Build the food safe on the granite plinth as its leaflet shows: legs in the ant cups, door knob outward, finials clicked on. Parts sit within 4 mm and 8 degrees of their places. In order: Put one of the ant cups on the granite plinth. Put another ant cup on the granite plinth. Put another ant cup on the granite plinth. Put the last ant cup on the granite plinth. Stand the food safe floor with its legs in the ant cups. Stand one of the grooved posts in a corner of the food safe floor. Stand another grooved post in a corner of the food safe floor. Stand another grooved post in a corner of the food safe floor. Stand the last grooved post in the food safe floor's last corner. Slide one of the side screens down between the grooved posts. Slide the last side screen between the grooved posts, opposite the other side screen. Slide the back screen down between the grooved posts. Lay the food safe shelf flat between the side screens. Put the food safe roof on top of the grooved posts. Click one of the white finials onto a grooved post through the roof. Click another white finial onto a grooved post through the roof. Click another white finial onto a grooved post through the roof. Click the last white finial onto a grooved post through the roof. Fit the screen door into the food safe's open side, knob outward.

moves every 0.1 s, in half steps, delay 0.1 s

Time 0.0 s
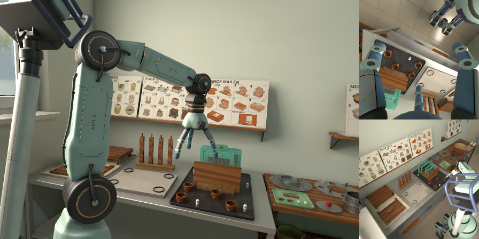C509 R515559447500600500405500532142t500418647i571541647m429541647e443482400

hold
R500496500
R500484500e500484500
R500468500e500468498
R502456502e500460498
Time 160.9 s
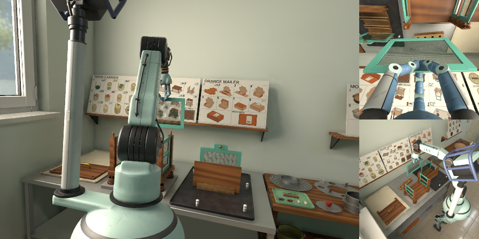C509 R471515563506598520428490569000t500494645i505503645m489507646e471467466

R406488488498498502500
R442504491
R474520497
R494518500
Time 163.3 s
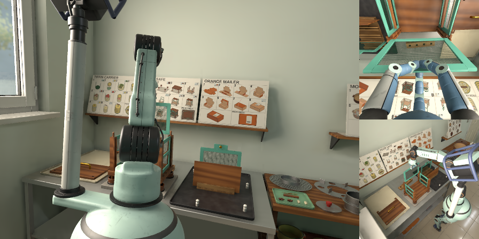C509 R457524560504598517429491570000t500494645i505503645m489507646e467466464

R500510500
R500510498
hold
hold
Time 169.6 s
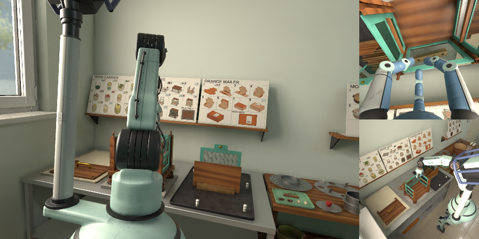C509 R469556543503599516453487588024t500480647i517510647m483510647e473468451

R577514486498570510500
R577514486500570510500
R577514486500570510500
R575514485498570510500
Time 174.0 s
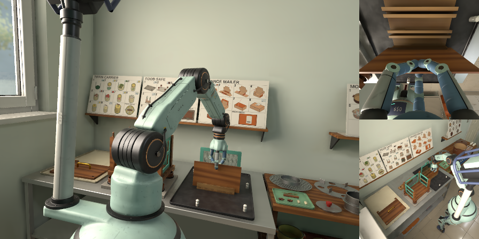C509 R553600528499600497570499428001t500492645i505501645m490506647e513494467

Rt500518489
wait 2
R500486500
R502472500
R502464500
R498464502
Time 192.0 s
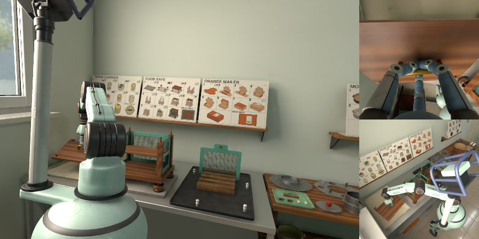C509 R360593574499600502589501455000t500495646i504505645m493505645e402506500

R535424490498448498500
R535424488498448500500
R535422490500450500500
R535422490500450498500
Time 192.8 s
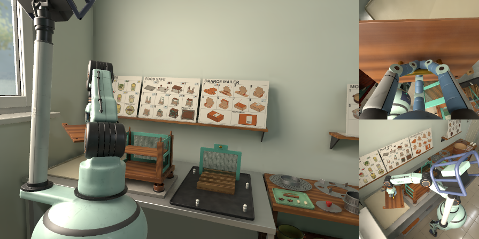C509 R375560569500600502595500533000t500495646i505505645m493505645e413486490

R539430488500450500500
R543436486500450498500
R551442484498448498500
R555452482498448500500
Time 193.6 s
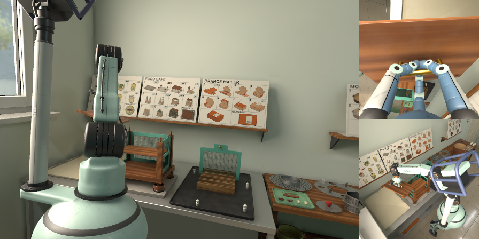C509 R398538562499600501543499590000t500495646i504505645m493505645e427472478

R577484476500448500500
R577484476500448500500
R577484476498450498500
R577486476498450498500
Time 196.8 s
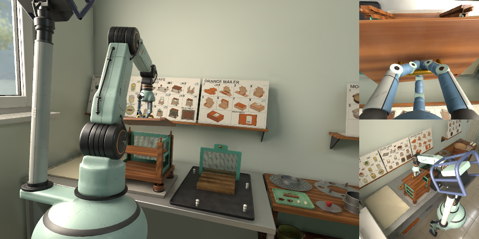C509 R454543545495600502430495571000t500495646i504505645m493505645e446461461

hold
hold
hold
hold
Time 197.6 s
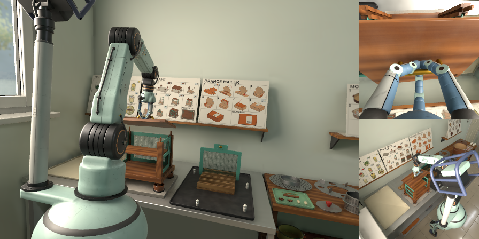C509 R454544545494600502430494571000t500495646i504505645m493505645e446461460

R499510486
R500514494
R500516498
R498516496
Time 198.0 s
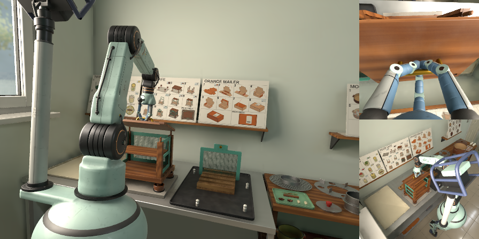C509 R453547542491600502430492571000t500495646i505505645m493505645e446460459

R498514492
R496514490
R498516490
R498518490
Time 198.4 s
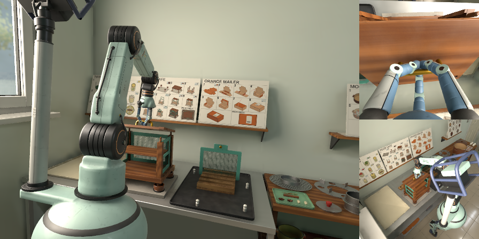C509 R453551541491600502430492571000t500495646i505505645m493505645e446460459

R498520492
R498520494
R498522494
R498522492t500510493i487490490m514492491
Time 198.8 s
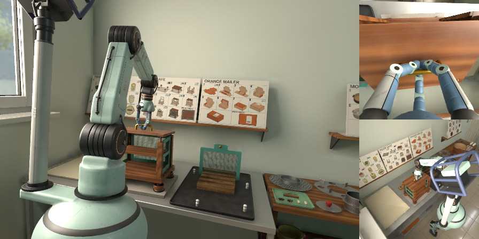C509 R452556539491600502430492571000t500495646i505505645m493505645e446460459

R498514494t500502499i497496498m504498498
Rt500491501i507503501m493504501
Rt500481501i516508501m482511501
Ri515508501m480512500
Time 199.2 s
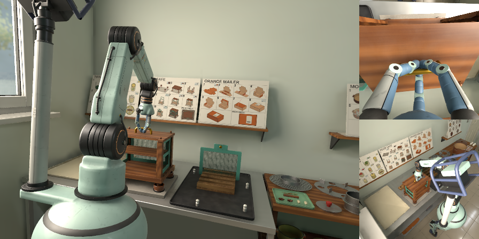C509 R452559538491600502430492571005t500490646i508505646m489507647e446460459

Ri512507501m483509499
Ri506503500m497501500
Rm504498500
Rm506497501
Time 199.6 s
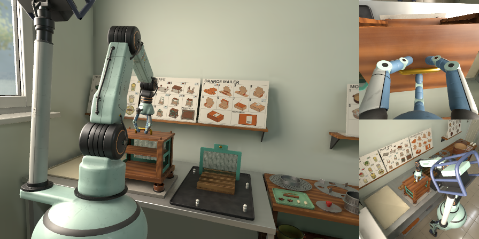C509 R452559538491600502430492571038t500475647i521512647m473515646e446460459

Rm504498500
hold
hold
R500472500t500499500
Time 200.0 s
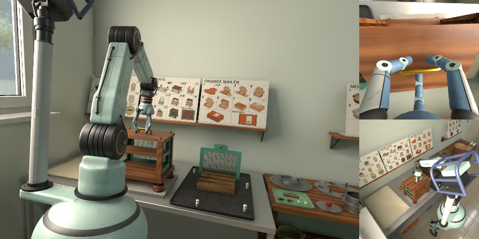C509 R452559538491600502430492571034t500475647i522513646m478513647e446460459

R504444500500502500500t500503500i497498500m503498500
R529440487500506500500t500505498i495497498m505497498
R557452475498514500500t500503500i497499500m503498500
R584472462498520498500t500506498i494496498m507496498
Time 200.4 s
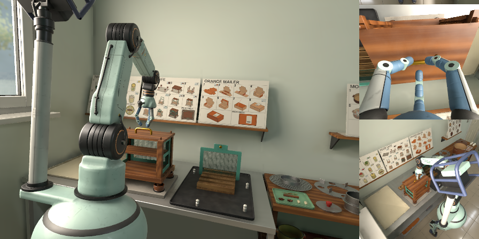C509 R458547536491600503434492575027t500479646i518511645m481511646e447458454

R604492451496526498500t500499501i502501501m499501501
R615502445496528498500i501501501m499501501
R615508445496528498500
R611522447496528498500
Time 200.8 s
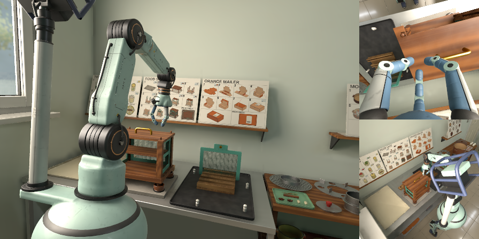C509 R483547524492600502451494587027t500478647i519511646m482511646e451457449

R608538449496528498500
R604554451496528496500
R596564452496528496500
R596572452498528496500
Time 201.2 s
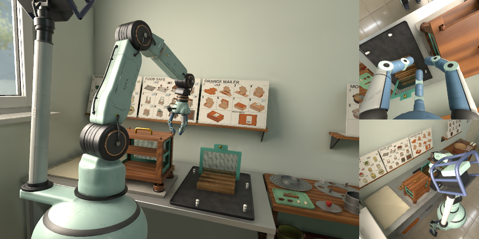C509 R505557514494600502470497595028t500478647i519511647m481511647e459460452

R596574454498528496500
R594574456496528496500
R592574456496528496500
R592572456498528496500
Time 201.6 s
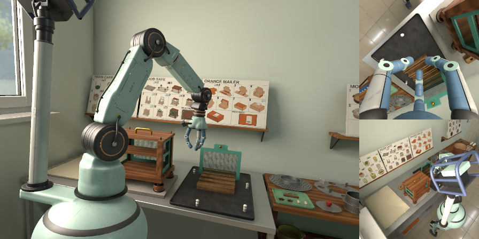C509 R526573504495600501491499600028t500478647i519511647m481511647e472465457

R596572454498528496500
R598572452498528496500
R596570454498528496500
R596566454498528496500
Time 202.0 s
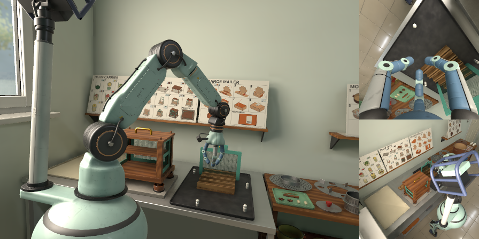C509 R547588494497600501513500599028t500478647i519511647m481511647e489475459

R600564453498528496500
R600566453498528496500
R598566454500528496500
R584564462500522496500
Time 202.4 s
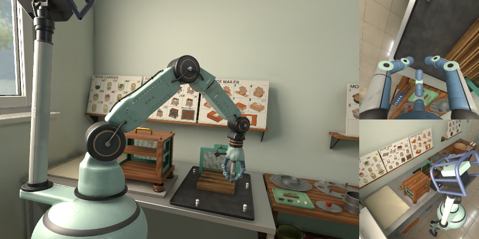C509 R569602484498600501533500594028t500478647i519511647m481511647e505489458

R568564467498518496500
R541556480498512496500
R518544493
R504524500
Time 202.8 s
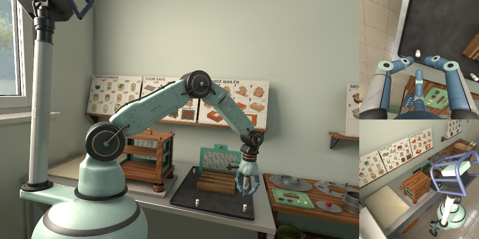C509 R579614479499600500542500591028t500478647i519511647m481511647e514499457

hold
hold
hold
R500522498
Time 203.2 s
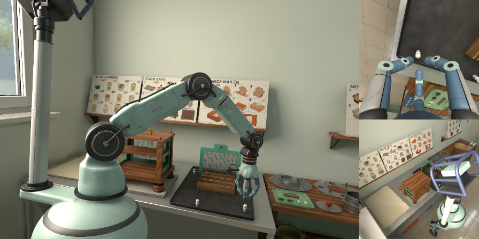C509 R579615479500600500542500591028t500478647i519511647m481511647e514500457

R500542496500502500500
R502550496
R502544498
R498538498
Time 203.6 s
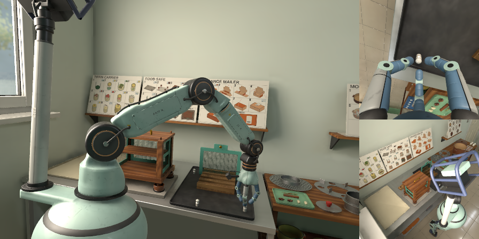C509 R580624479500600500543500590028t500478647i519511647m481511647e517506458

R498532500t500505500i496497500m504497500
R500518500
Rt500506500i496497500m504497500
Rt500506500i496497500m505497500
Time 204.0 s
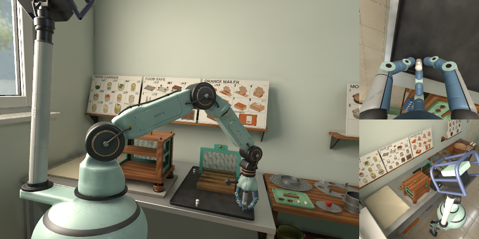C509 R579628479500600500543500591019t500483647i515509647m485509647e518508458

Rt500505500i496498500m505497500
Rt500506500i495498500m505497500
Rt500501500i495497500m501500500
Rt500508496i490494495m510494494
R500502500t500515491i481489487m520489487
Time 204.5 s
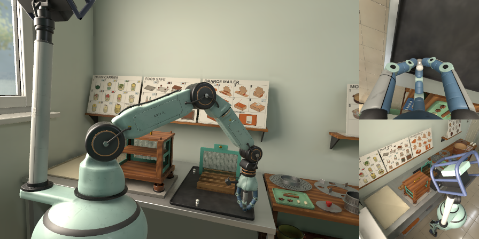C509 R579628479500600500543500591012t500487648i512507648m488507648e518508458

Rt500516491i481489486m521488486
Rt500515491
Rt500517490i480489486m522488485
Rt500518489i478487484m524486483
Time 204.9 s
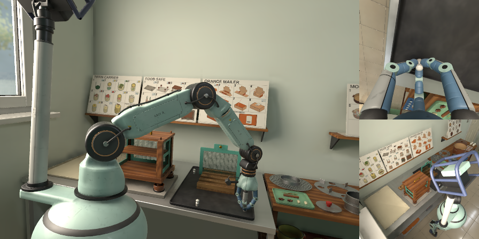C509 R579628479500600500543500591007t500489646i510506646m489506646e518508458

Rt500519488i477486482m525485481
hold
R500498500
R500478500
R498454502
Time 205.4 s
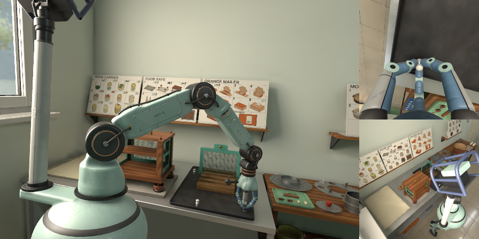C509 R579628479500600500543500591007t500489646i510506646m490506646e518507458

R486440507502498500500
R469438517500496500500
R448430534500494500500
R428428545500492502500
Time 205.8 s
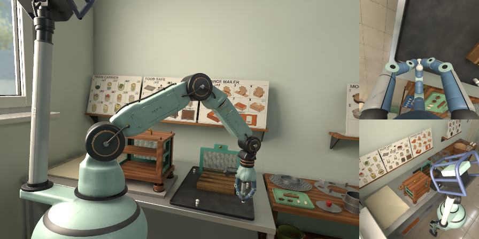C509 R575615481501600500541499591007t500489646i510506646m490506646e510495458

R420426548500490502500
R418426550500490502500
R418424552500492502500
R418426550500492502500
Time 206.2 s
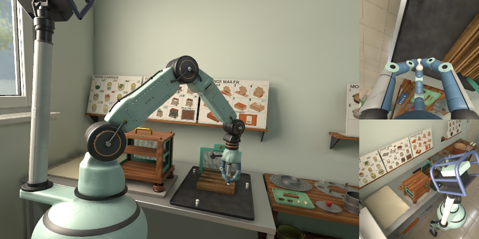C509 R557598492500600501534499594007t500489646i510506646m490506646e494480461

R418428550500490502500
R418428550500490502500
R416430552500490502500
R413434554500490502500
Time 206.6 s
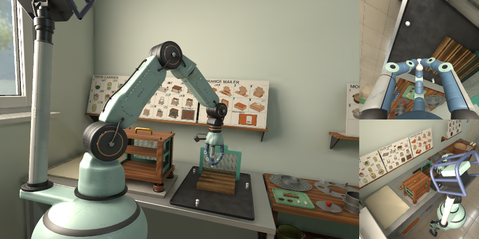C509 R538582503501600501528499596007t500489646i510506646m490506646e478470460

R411440556500492502500
R407444558500492502500
R405450558500490502500t500519489i477488483
R405450560500490502500
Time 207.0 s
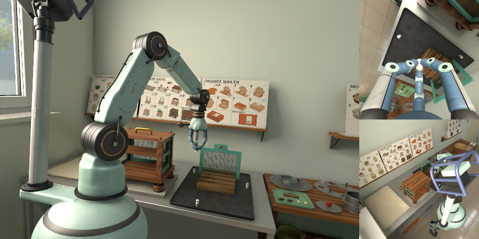C509 R518569515501600500521499598007t500489646i510506646m490506646e465464459

R407450558500490502500
R405448560500490502500
R403450560500490502500
R405450560500492502500
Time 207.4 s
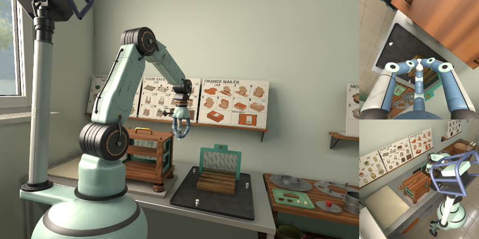C509 R497558527501600500513500599007t500489646i510506646m490506646e456461458

R405452558500492502500
R403456560502490502500i477487483m524484481
R401464562502490502500
R401474562500490502500
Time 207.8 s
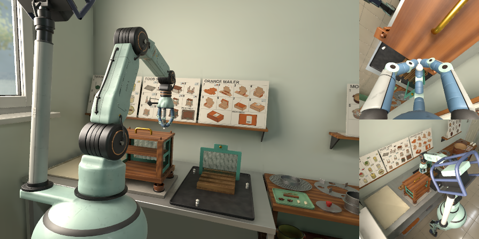C509 R476547540501600500507500600007t500489646i510506645m490506646e450462461

R397486563500490502500
R395496563500490502500
R397500563500492502500
R397500563502492502500
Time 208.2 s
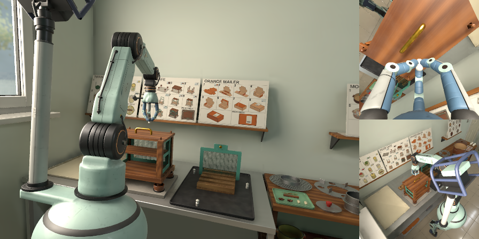C509 R453544553500600500499500600007t500489646i510506645m490505646e445466471

R397500563502490500500
R403502558500490500500
R424512545500494502500
R448520532502496502500
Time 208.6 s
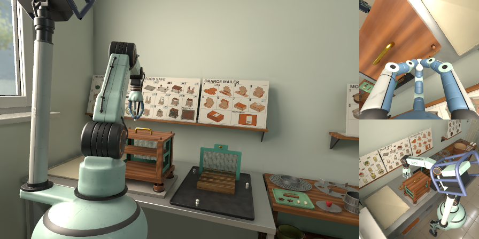C509 R431545566501600499493501600007t500489646i510506645m490505646e438474482

R475526515
R494530504
R500520500
hold
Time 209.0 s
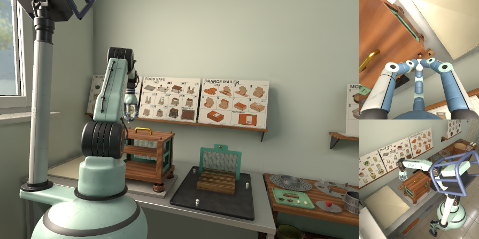C509 R426550569500600500492500600007t500489646i510506645m490505646e436476484

hold
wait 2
R500502500
R500508500
R500510502502500498500
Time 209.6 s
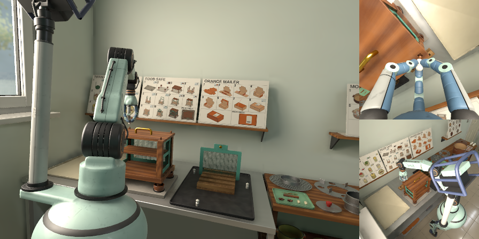C509 R426551569500600500491500600007t500489646i510506645m490505646e436475484

R500510502
R500510500
R500512500502500500500
R500512502
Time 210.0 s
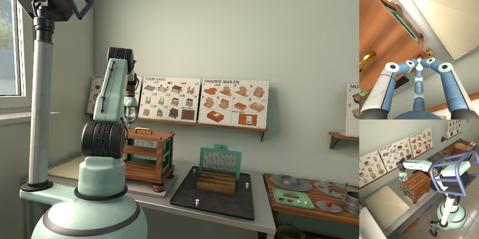C509 R426553570501600501492499600007t500489646i510506645m490505646e436475484

R500510500
R500512500
R500512500
R500512500
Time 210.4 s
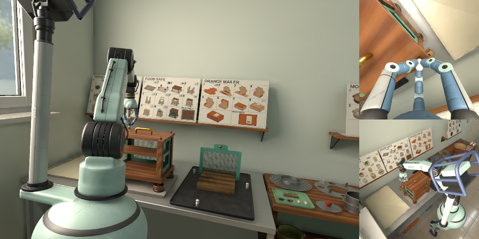C509 R426556570500600502492498600007t500489646i510506645m490505646e436476485

R500510500
R500510500
R500512500
R500512500
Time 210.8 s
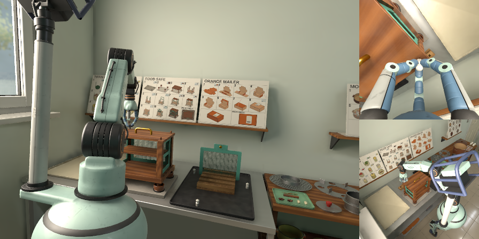C509 R426558570500600502492498600007t500489646i510506645m490505646e436476485

R500516500
R500520500
R500522500
R500502502m525486482
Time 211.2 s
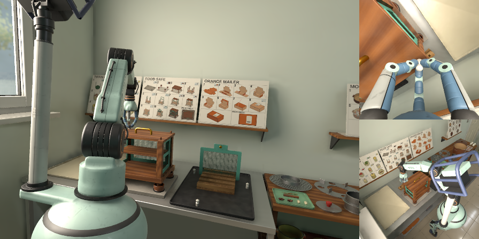C509 R426559570500600503492497600006t500489646i510506645m490505646e436476485

hold
R500502502
hold
hold
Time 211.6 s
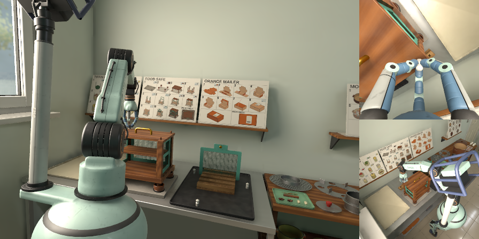C509 R426558570501600502492498600007t500489646i510506645m490506646e436476485

hold
R500498500
R500492500
Rt500517490i479488485m522487484
R500494500t500518489i478487484m523486483
Rt500519488i477487482m525486481
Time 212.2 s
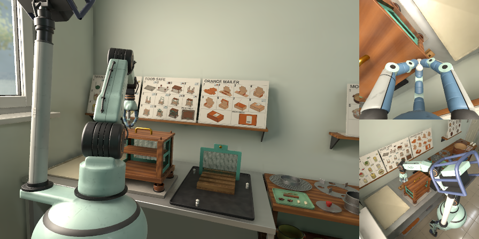C509 R426558570501600502492498600007t500489646i510506645m490506646e436476485

hold
Rt500515492i482490488m519489487
R500500500t500505498i493496497m507496497
R500504500t500499500i501500500m499500500
Rt500497500i503501500m497501500
R500494498t500501499i499500499m501500499
R500474498t500499499i500500499m500500499
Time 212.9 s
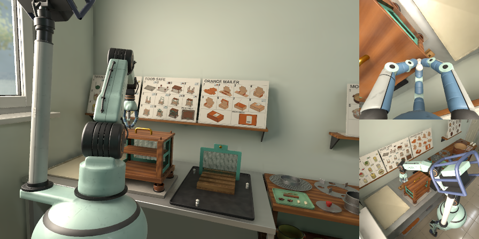C509 R426558570501600502492498600012t500486646i513507646m487507647e436476485

R504452496t500493500i506504500m494503500
R523450481500504500500t500490500i507505500m493504500
R546460462500510500500t500493501i506504501m494504501
R569478441498514500500m497502500
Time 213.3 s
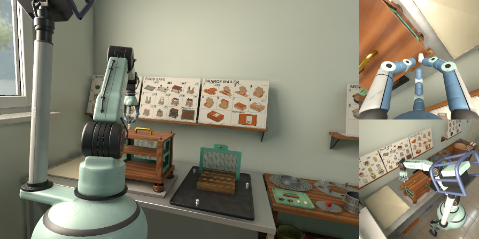C509 R430549567501600502494498600025t500479646i517510646m482510646e438471479

R583494428498516500500
R592500422498518500500
R590502422498518500500
R590504422498518500500
